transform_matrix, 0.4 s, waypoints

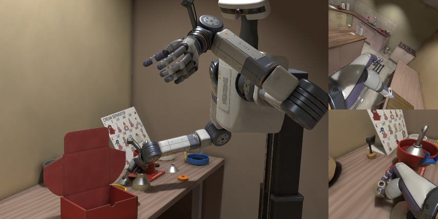R 442 -463 33, 58 -13 -80, -22 -98 0, 11, tips 15 28 124, 15 65 125, 6 43 72, -10 40 64, -21 39 57. L 448 512 626, 87 16 -46, 19 -98 1, 96, tips 15 12 123, 21 -106 124, 4 -106 125, -13 -107 122, -28 -104 102. Base. Camera 596 1618 723, -15 -97 -18, -99 15 3
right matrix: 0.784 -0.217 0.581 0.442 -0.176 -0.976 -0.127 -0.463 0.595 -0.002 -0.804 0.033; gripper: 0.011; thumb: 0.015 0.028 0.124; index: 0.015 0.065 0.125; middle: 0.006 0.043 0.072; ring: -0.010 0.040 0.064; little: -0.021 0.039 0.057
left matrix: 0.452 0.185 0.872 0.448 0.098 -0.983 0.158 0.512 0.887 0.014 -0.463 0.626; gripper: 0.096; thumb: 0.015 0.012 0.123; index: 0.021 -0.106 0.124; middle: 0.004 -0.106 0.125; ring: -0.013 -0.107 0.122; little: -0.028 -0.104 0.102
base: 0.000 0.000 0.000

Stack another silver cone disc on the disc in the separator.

right matrix: 0.779 -0.217 0.588 0.442 -0.175 -0.976 -0.129 -0.463 0.602 -0.003 -0.798 0.092; gripper: 0.000; thumb: 0.015 0.035 0.122; index: 0.016 0.058 0.123; middle: 0.007 0.043 0.067; ring: -0.010 0.040 0.059; little: -0.021 0.040 0.055
left matrix: 0.452 0.186 0.872 0.448 0.098 -0.983 0.158 0.512 0.887 0.014 -0.462 0.625
base: 0.000 0.000 0.001
